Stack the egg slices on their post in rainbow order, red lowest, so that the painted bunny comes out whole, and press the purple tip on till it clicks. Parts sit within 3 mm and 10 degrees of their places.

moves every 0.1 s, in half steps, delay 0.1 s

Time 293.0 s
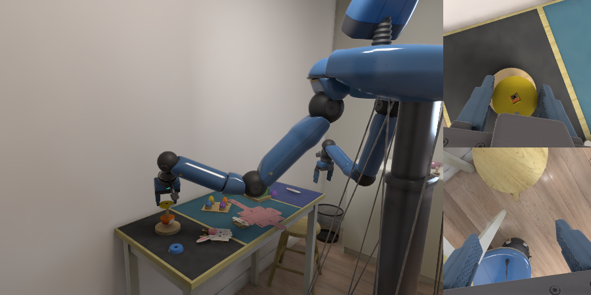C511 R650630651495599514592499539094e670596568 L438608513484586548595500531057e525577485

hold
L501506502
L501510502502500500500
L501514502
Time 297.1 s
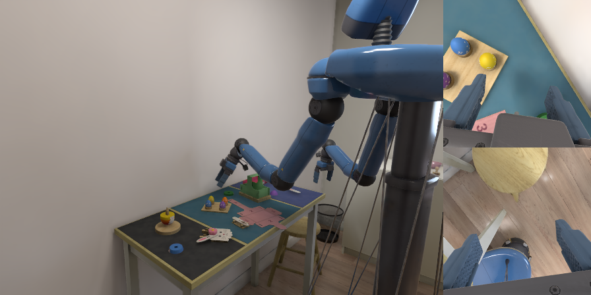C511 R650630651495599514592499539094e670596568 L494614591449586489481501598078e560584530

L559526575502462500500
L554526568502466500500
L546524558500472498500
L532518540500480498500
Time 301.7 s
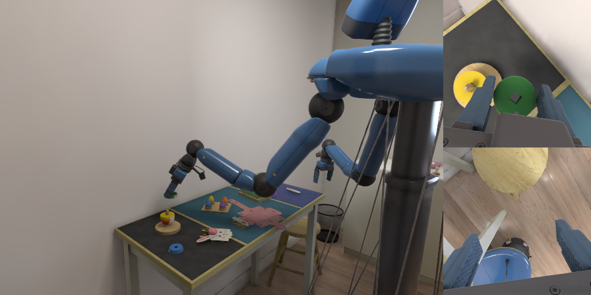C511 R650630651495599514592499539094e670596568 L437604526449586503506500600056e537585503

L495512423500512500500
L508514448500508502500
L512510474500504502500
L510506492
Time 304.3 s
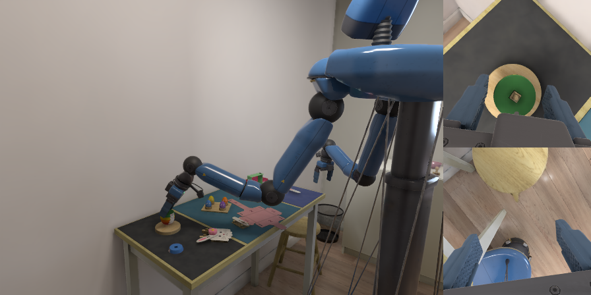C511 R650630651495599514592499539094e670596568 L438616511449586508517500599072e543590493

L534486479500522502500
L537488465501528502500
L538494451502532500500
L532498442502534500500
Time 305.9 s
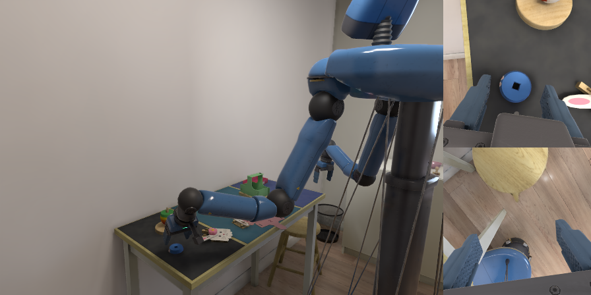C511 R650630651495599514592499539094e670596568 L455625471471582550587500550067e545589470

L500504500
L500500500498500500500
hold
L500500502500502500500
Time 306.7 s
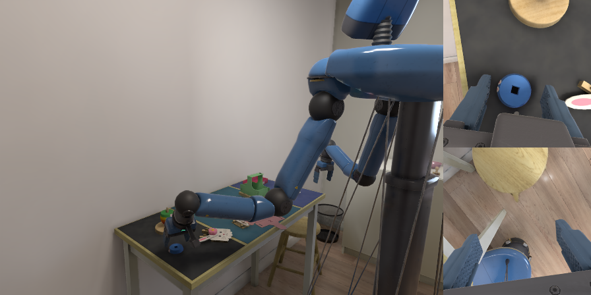C511 R650630651495599514592499539094e670596568 L454629474475582551590500543067e543588471

L496530509500508500500
L500518502
hold
L502500500500500500500
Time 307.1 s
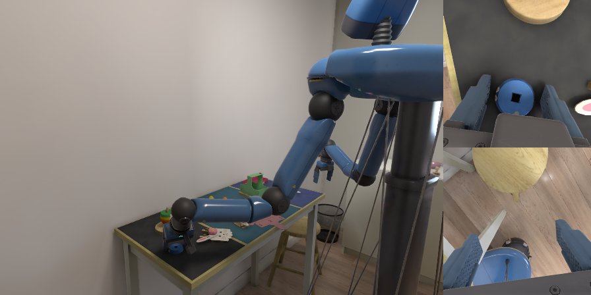C511 R650630651495599514592499539094e670596568 L453633475477582552592500540067e542588471

L500500500500500500497
L500500500
L500500500500500500496
L500500500500500500497
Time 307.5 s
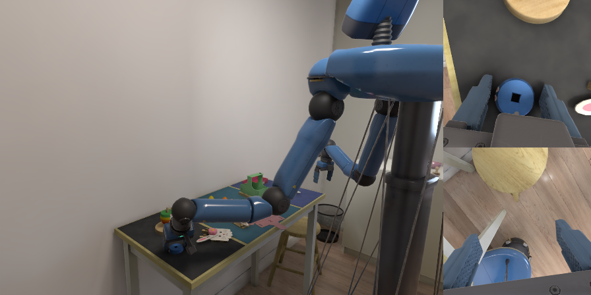C511 R650630651495599514592499539094e670596568 L453633475477582552592500540063e542588471

hold
L500498500500500500497
hold
L500498500500500500497
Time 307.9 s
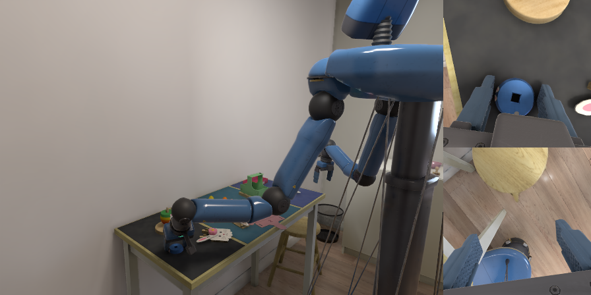C511 R650630651495599514592499539094e670596568 L453633475477582552592500540058e542588471

hold
L500500500500500500497
hold
L500500500500500500497
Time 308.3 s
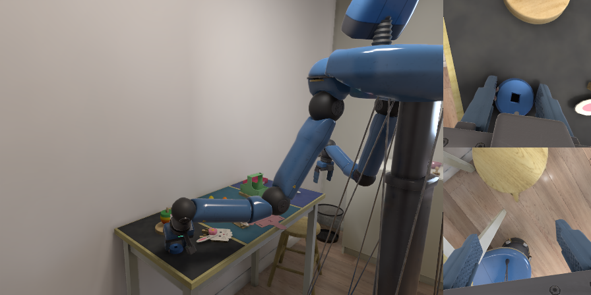C511 R650630651495599514592499539094e670596568 L453633475477582552592500540052e542588471

hold
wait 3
L500494500500494500500
L498486500500486500500
L496476501500474500500
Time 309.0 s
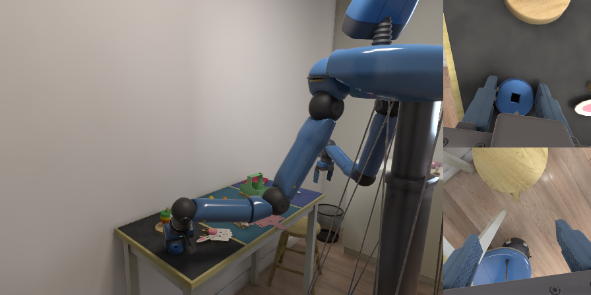C511 R650630651495599514592499539094e670596568 L453632475476582551590500543051e543589471

L493464504500462500500
L489456510500452500500
L489454514500446500500
L485456519500444500500
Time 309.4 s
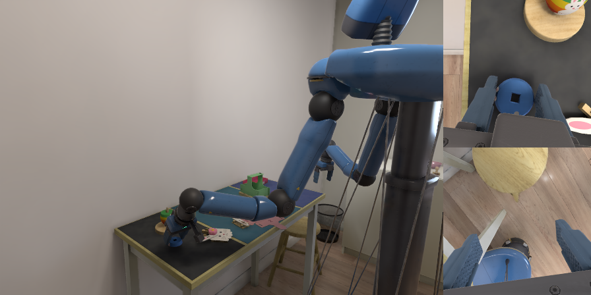C511 R650630651495599514592499539094e670596568 L452626476463582543576500564051e548591474

L484460525500442500500
L483464529500442500500
L483466531502444500500
L482468533502444500500
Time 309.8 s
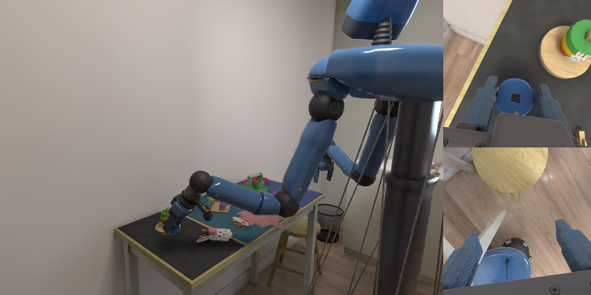C511 R650630651495599514592499539094e670596568 L448617481449583523542500591051e553594480

L484472535500442500500
L483474537500442500500
L483478537500444500500
L483480537500444500500
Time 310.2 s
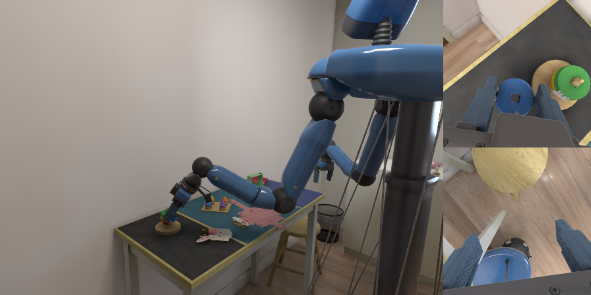C511 R650630651495599514592499539094e670596568 L444610490443582497494500600051e549593488

L485482538500442500500
L487482538500442500500
L487484540500444500500
L488486542502442500500
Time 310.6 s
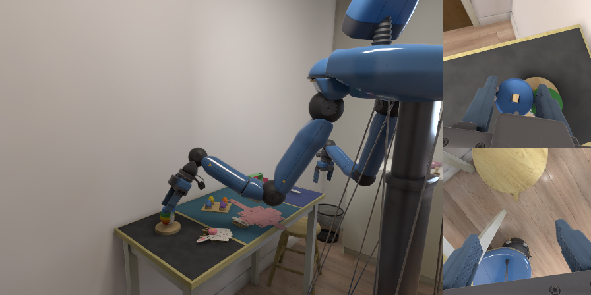C511 R650630651495599514592499539094e670596568 L441606498450582473453501588051e540587498

L489492540502444500500
L492502535500450500500
L494512527500456500500
L496514516500468500500
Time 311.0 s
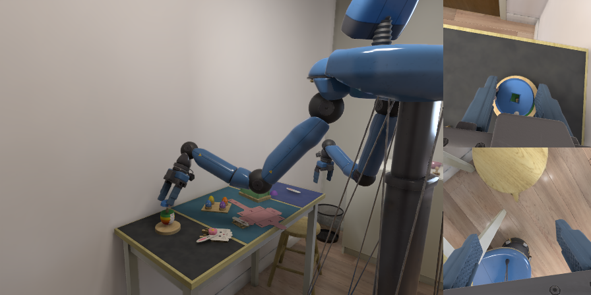C511 R650630651495599514592499539094e670596568 L438605506463582457425500566051e532580505

L501512506500482500500
L502506500502492500500
hold
hold
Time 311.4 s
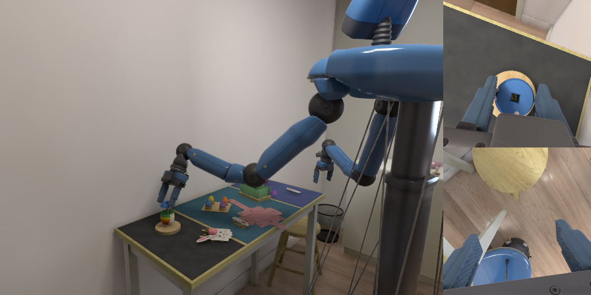C511 R650630651495599514592499539094e670596568 L438607508471582451415500552051e528576508

hold
L500506500500498500500
L502512500
L502516500500498500500
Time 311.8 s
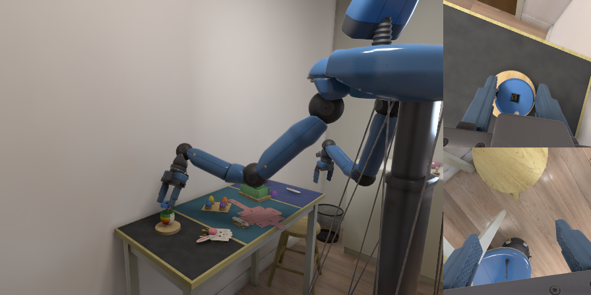C511 R650630651495599514592499539094e670596568 L438608508471582451414500551051e528576508

L500518498
L500518498
L500518500
L500514500
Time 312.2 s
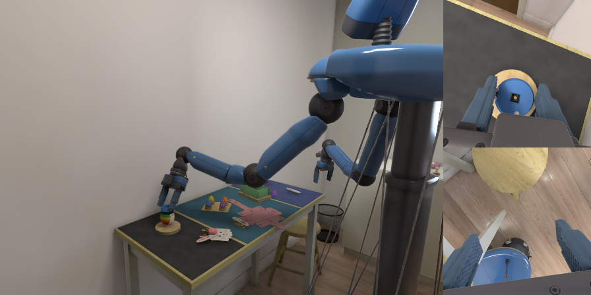C511 R650630651495599514592499539094e670596568 L438612508471582451414500551051e529577508

L500510500500500500517
L500506500
hold
hold
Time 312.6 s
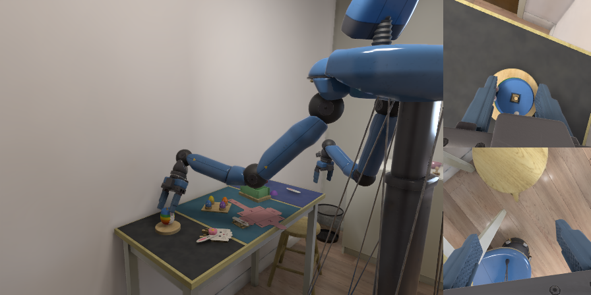C511 R650630651495599514592499539094e670596568 L438614508471582451414500551051e529577508

hold
hold
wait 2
L505490505500504500500
L511480515500508500500
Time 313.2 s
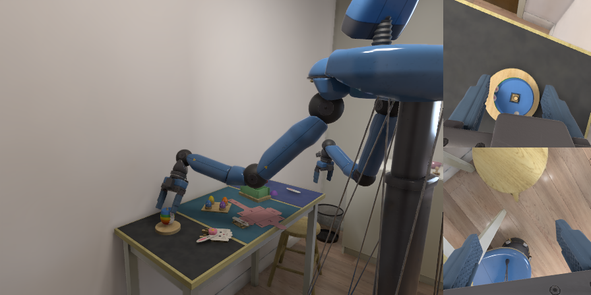C511 R650630651495599514592499539094e670596568 L438614508471582451414500551068e529577508

L526468529500514500500
L541458542500522500500
L557458554500528500500
L571462564498530500500
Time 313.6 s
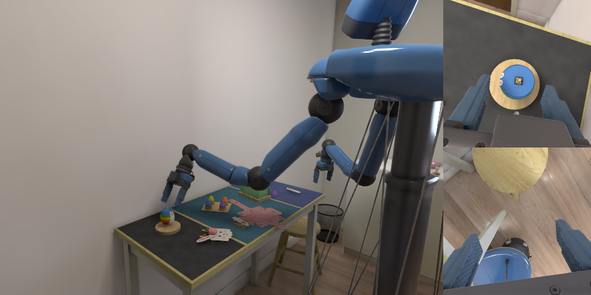C511 R650630651495599514592499539094e670596568 L444608514466582455420500560068e534581509

L579468566498532500500
L581474566500532500500
L584480565500532498500
L586484565500532498500
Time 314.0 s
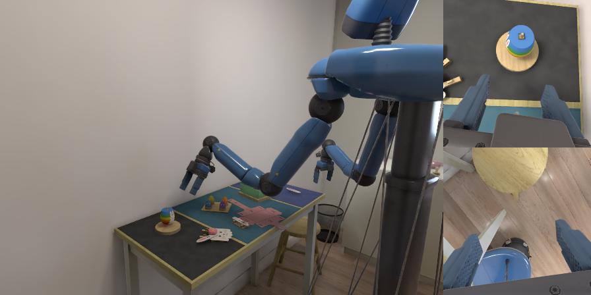C511 R650630651495599514592499539094e670596568 L463600530455582465439500579068e549589511

L586486565500532500500
L587488565498534500500
L587490565498534500500
L587492565500532500500
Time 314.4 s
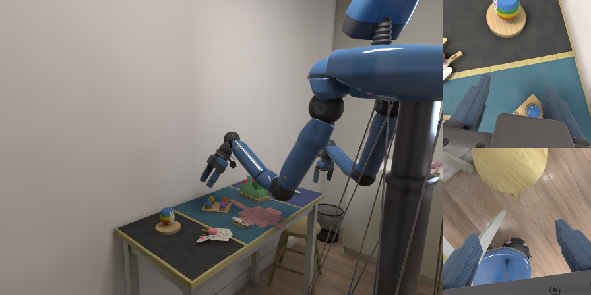C511 R650630651495599514592499539094e670596568 L482597545447582478462500592068e561593511

L589494566500532498500
L589494566500532498500
L589496566500532500500
L591496566500532500500
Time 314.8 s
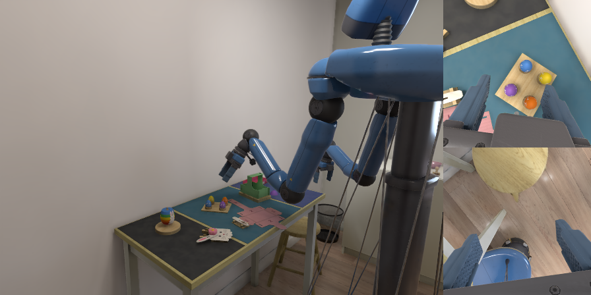C511 R650630651495599514592499539094e670596568 L501595559444582491485500599068e570595510

L592498564500532498500
L591500566500534498500
L591504566500534500500
L591506566500532500500
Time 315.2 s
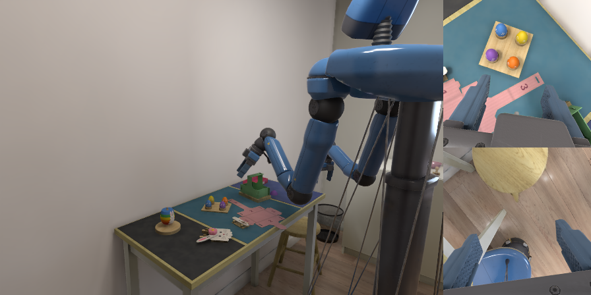C511 R650630651495599514592499539094e670596568 L521595573443582506510501599068e577596511

L592510564500532498500
L592514564500534498489
L592520564500534500500
L590526564502534500500
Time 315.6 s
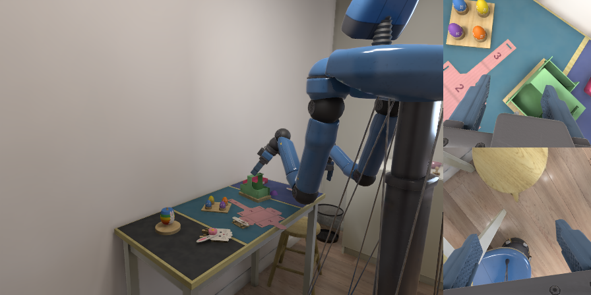C511 R650630651495599514592499539094e670596568 L539597586446582518532501595068e581596512

L588534562502534499500
L585544559500532498500
L578558553500532498500
L567570546500534498500
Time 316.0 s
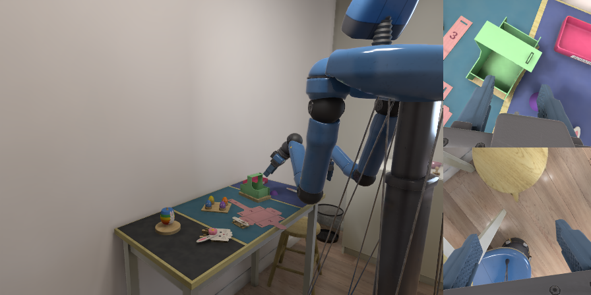C511 R650630651495599514592499539094e670596568 L559604599452582531554501584057e585596512

L548578534500530500500
L530574521502526500500
L516556512502518499500
L505536503500510498500
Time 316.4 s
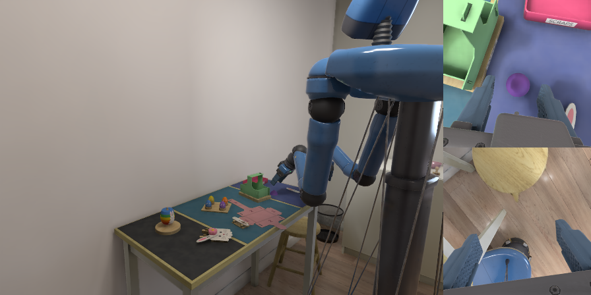C511 R650630651495599514592499539094e670596568 L570620607459582541572501570057e587597508

L500518500
L500506500500502500500
hold
hold
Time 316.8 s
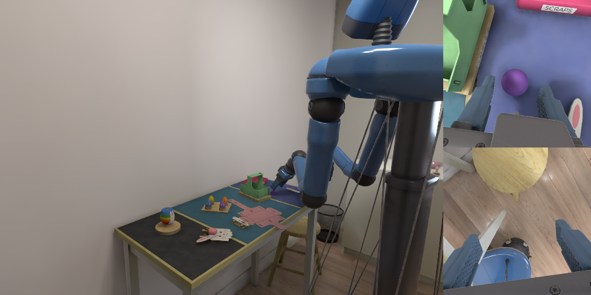C511 R650630651495599514592499539094e670596568 L571625607462582543575500566057e586598506

L493502504
L487508511
L484520517
L483530519
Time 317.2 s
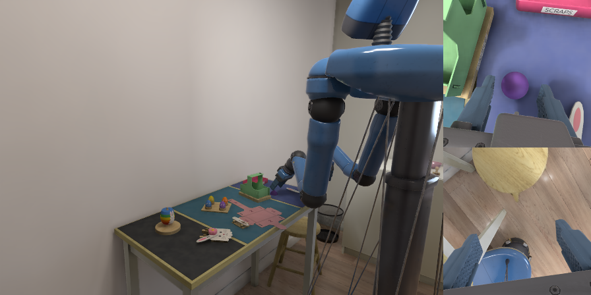C511 R650630651495599514592499539094e670596568 L569625609462582543575500566057e586597506

L486530515
L492526508
L498520501
L500512500
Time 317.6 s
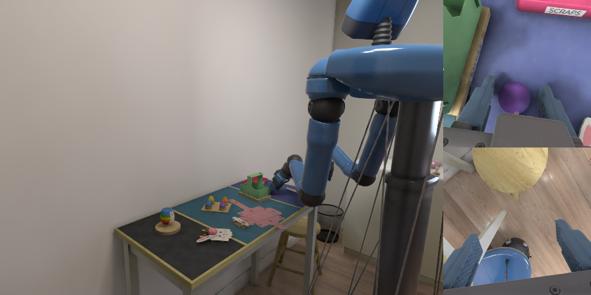C511 R650630651495599514592499539094e670596568 L566632612462582543575500566057e586597508

hold
hold
L500500500500500500497
hold
hold
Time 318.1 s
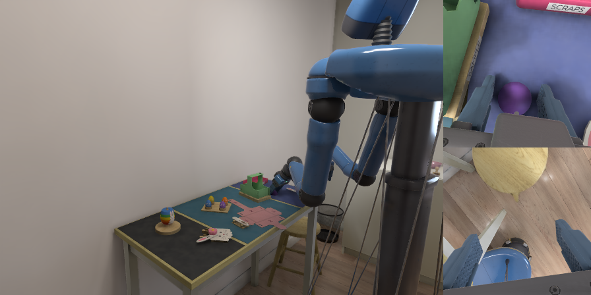C511 R650630651495599514592499539094e670596568 L566634612462582543575500566057e586597508

L500498498500500500497
hold
L500500500500500500497
hold
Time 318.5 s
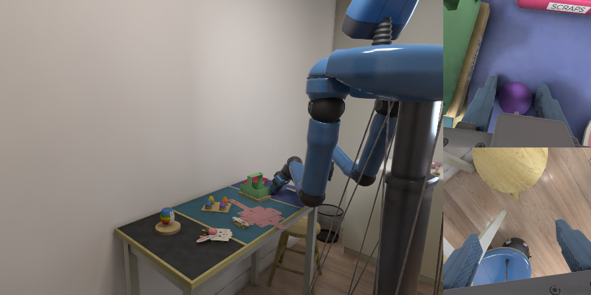C511 R650630651495599514592499539094e670596568 L566633612462582543575500566051e586597508

L500498500500500500497
hold
L500500500500500500497
hold
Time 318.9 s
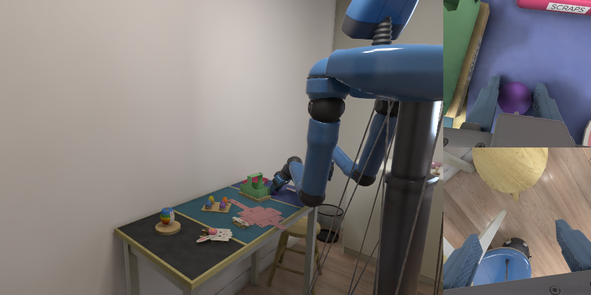C511 R650630651495599514592499539094e670596568 L566633612462582543575500566043e586597508

hold
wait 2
L500496500
L500492500
L500484500
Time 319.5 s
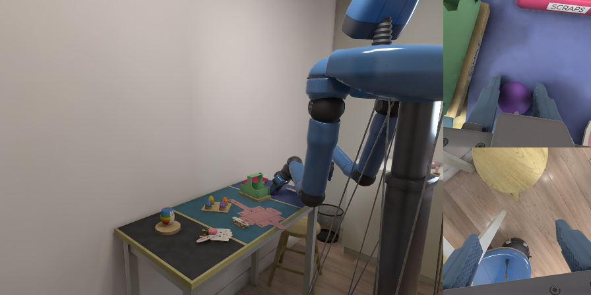C511 R650630651495599514592499539094e670596568 L566633612462582543575500566043e586597508

L500480500
L500480500
L500484500
hold
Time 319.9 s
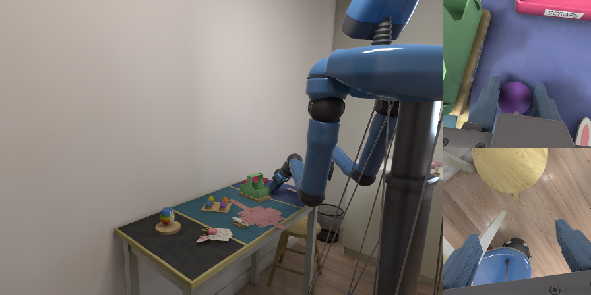C511 R650630651495599514592499539094e670596568 L566630612462582543575500566043e586597508

hold
hold
L503490497
L502478490
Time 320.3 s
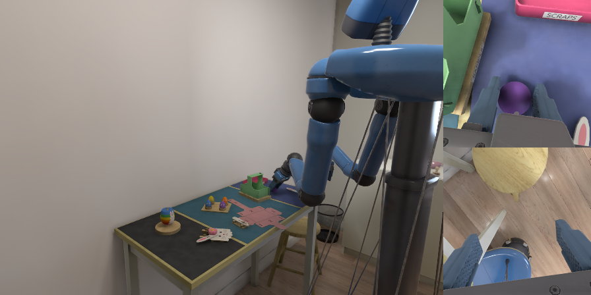C511 R650630651495599514592499539094e670596568 L566628612462582543575500566043e586597509

L500460482
L494446472
L480440461500498500500
L464442451500496500500
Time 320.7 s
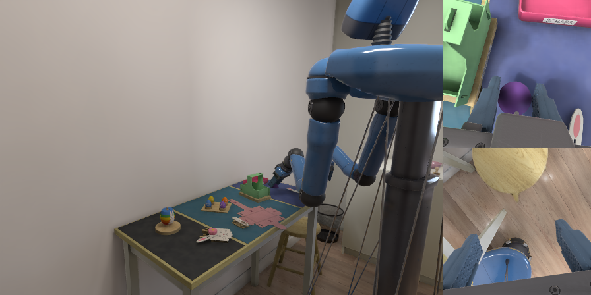C511 R650630651495599514592499539094e670596568 L566620608462582543575500566043e585597507

L450450443500496500500
L440458441500496500500
L433468441500494500500
L431476443500494500500
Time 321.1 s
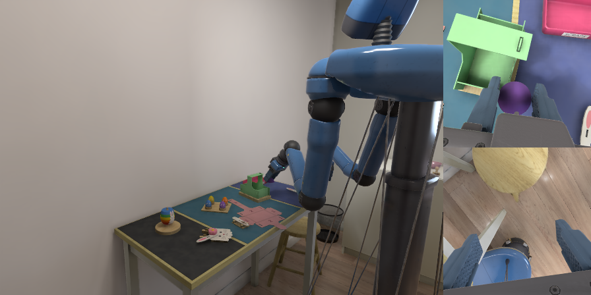C511 R650630651495599514592499539094e670596568 L556609596461582542573500568043e584598501

L429482443498494501500
L427484442500492502500
L425488444500492500500
L424490446500492500500
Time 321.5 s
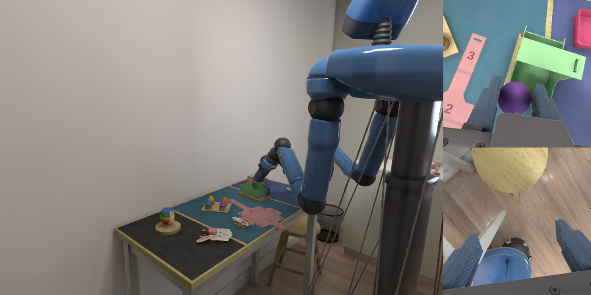C511 R650630651495599514592499539094e670596568 L540605583459582540570500571043e582599495

L424492446500492502500
L424496446500492502500
L424498446500490500500
L424498446500490500500
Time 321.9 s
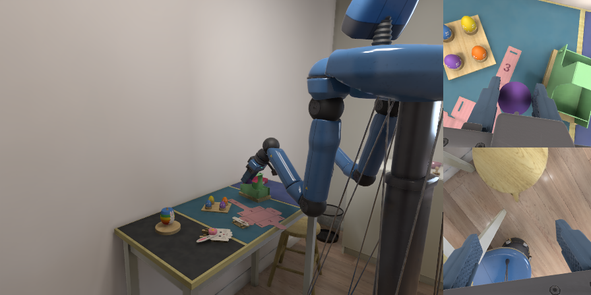C511 R650630651495599514592499539094e670596568 L524603571457582538566500575043e581600491

L422498445500490502500
L422500447498490501500
L422502447498488500500
L422502447500488500500
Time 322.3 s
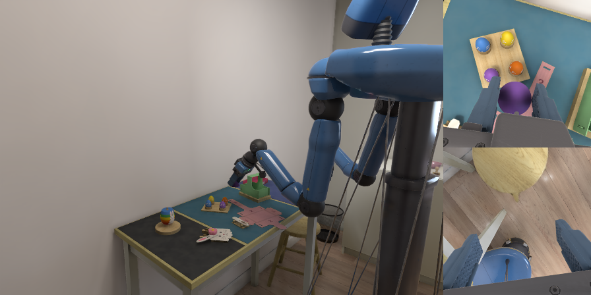C511 R650630651495599514592499539094e670596568 L507603559454582534560500580043e579599491

L424502447500488502500
L424500447500488502500
L422500447500488502500
L422502445500486500500
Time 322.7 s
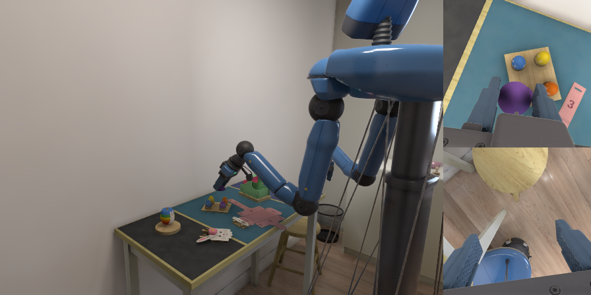C511 R650630651495599514592499539094e670596568 L489604548452582530553500585043e574599493

L422502447500486500500
L422502447500486502500
L424504446498486501500
L424504446498486500500
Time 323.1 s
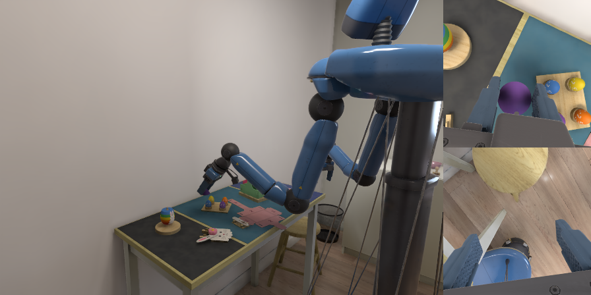C511 R650630651495599514592499539094e670596568 L472604536449582525544500590043e565597494

L424502447500486500500
L424502447500484500500
L422504445500484502500
L424504446500484502500
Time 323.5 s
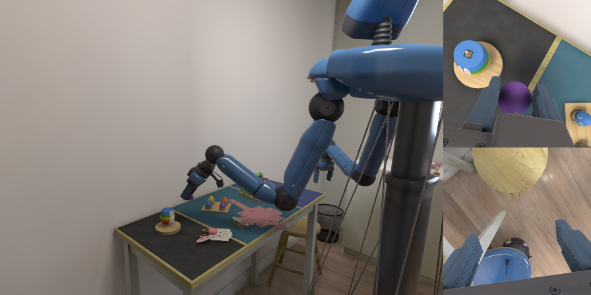C511 R650630651495599514592499539094e670596568 L455605524447582519534500594043e554594494

L433506452500486500500
L444506460500488500500
L461506473500492502500
L479506485500494502500
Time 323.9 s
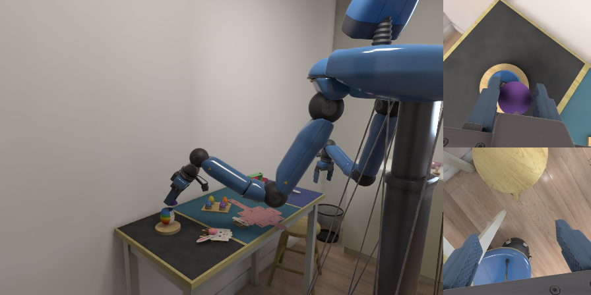C511 R650630651495599514592499539094e670596568 L439607512445582513523500597043e544590492

L491502494
hold
hold
hold
